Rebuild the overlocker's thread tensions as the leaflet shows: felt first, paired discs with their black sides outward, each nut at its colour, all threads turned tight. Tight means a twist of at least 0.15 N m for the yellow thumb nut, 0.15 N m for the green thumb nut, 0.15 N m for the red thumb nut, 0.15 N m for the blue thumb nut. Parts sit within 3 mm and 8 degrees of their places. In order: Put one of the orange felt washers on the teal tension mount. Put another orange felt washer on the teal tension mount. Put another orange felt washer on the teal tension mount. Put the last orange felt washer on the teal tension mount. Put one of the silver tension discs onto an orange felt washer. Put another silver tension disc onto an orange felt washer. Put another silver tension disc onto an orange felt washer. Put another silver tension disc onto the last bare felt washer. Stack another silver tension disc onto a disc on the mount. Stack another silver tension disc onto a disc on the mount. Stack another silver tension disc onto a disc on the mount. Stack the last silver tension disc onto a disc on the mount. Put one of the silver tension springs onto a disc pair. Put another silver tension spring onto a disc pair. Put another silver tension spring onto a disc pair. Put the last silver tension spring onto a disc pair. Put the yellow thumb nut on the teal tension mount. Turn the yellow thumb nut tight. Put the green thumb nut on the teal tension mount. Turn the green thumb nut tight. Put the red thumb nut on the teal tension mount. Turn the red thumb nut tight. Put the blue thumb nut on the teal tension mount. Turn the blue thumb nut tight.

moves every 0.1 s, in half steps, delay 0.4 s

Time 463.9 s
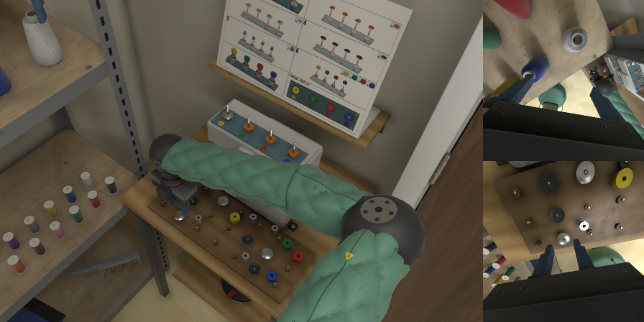C550 R468740408500600500580500440038e558639332 L400616428500600500600500508110e320579329

hold
hold
R498504497
R497514495
R497522495
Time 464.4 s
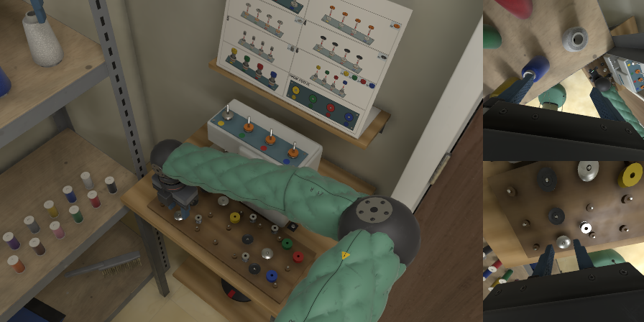C550 R468744408500600500580500440038e558640333 L400616428500600500600500508110e320579329

R499522498
R499514498
hold
hold
hold
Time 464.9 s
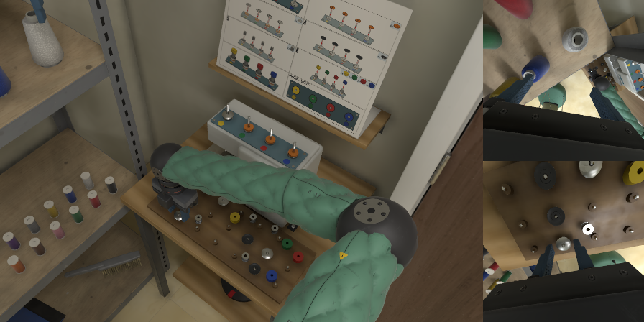C550 R467748408500600500580500440038e557641333 L400616428500600500600500508110e320579329

R499496498500500500497
hold
hold
R499496498500500500497
hold
R499496498502500499497
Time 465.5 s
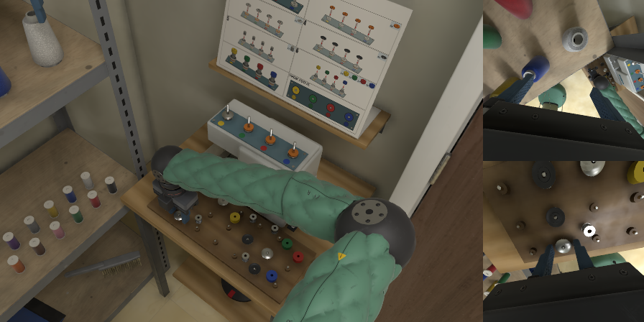C550 R467749408500600500580500440034e557643333 L400616428500600500600500508110e320579329

hold
R498496497500500500497
hold
R499498498
R499486498
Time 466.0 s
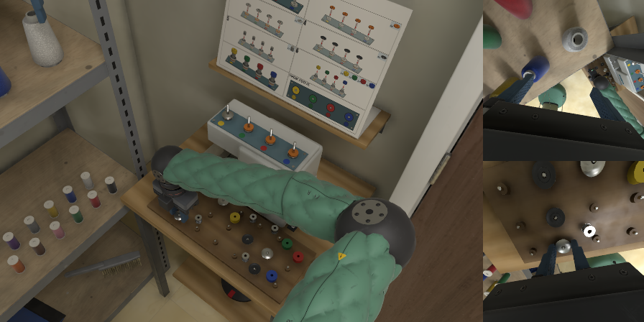C550 R467749408500600500580500440029e557643333 L400616428500600500600500508110e320579329

R499468498
R502440499e497480502
R508412497e506464494
R514394500e513458487
R521390503e511468488
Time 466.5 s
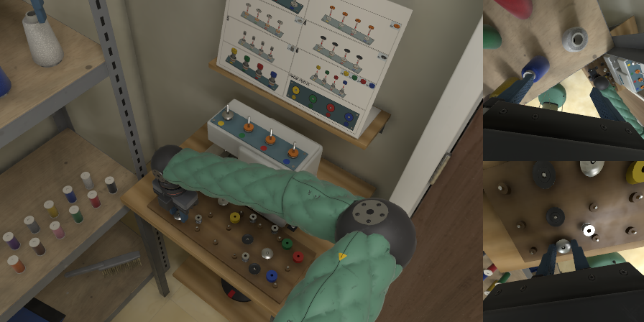C550 R467748408500600500580500440029e557642333 L400616428500600500600500508110e320579329

R526392507e511470488
R533394510e513466484
R537394516e508466487
R542398520e507472488
R545402525e505474489
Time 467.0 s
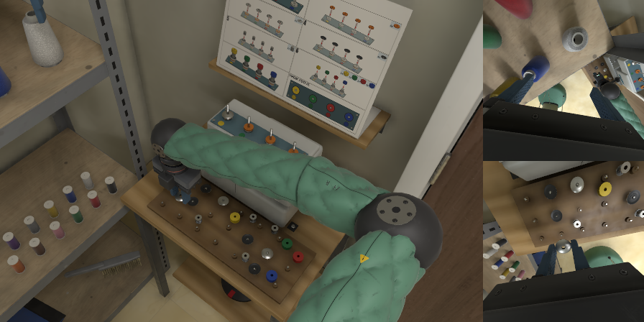C550 R470727408500600500580500440029e562633329 L400616427500600500600500508110e320579329

R550406529
R558410536
R562420543
R566432552e488486508
R569446557
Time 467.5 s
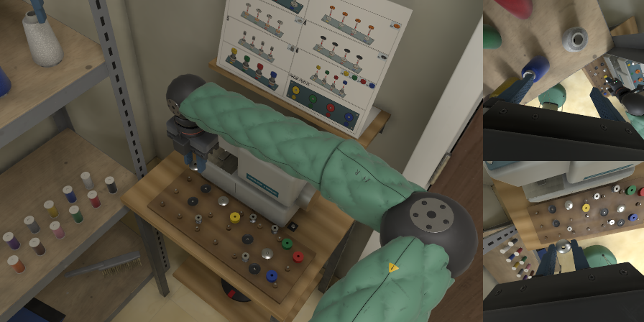C550 R482699414500600500580500440029e567623323 L400616428500600500600500508110e320580329

R568464560
R564486561
R555504555
R541518545e470516531
R528522532
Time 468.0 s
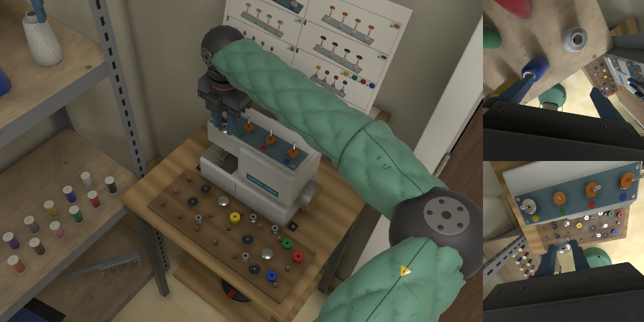C550 R499682428499600500580500440029e568618320 L400616428500600500600500508110e320579329

R515516519
R507508507
hold
R499498498
hold
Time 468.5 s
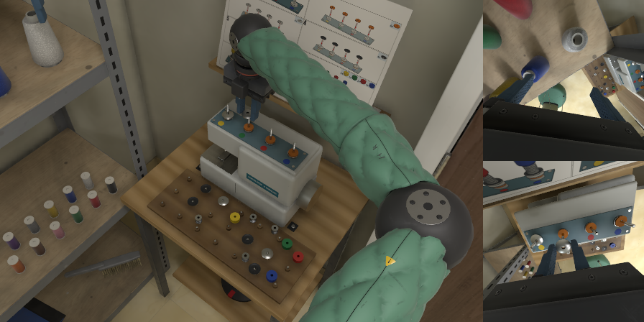C550 R511685440500600499580500440029e565620324 L400616428500600500600500508110e320579329

hold
R499498498502500499493
R499502496
R499506496
R498508497
R499504498
R499502498
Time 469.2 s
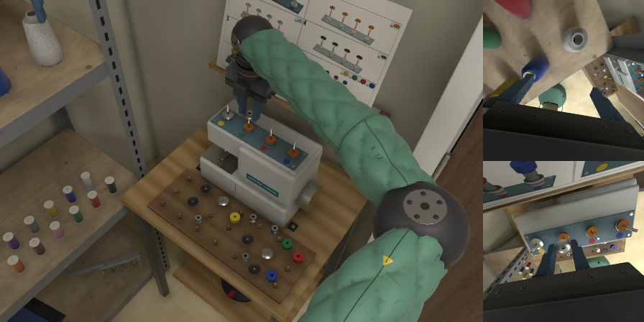C550 R512687441500600500580500440029e564621325 L400616428500600500600500508110e320579329

hold
hold
R499514498
R499534498
R499540498
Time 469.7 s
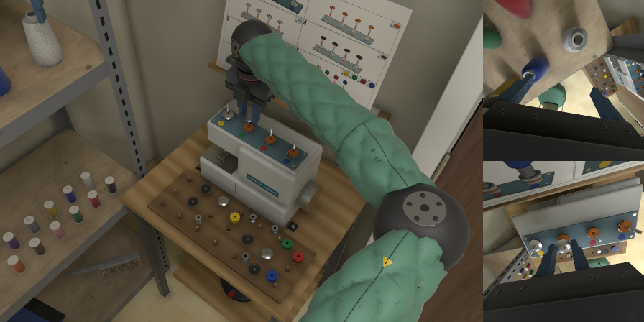C550 R512689441500600500580500440029e565622325 L400616428500600500600500508110e320579329

R499528498e482514519
R499512498e482512519
Re484508515
R499496498500500500500
hold
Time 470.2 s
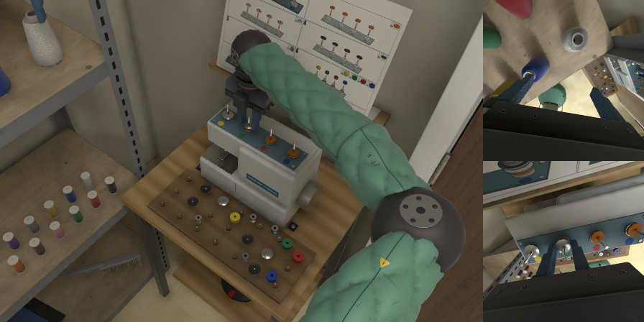C550 R512696441500600500580500440029e565625325 L400616428500600500600500508110e320579329

hold
R499496498500500500510
R499496498500500500509
hold
R498496497
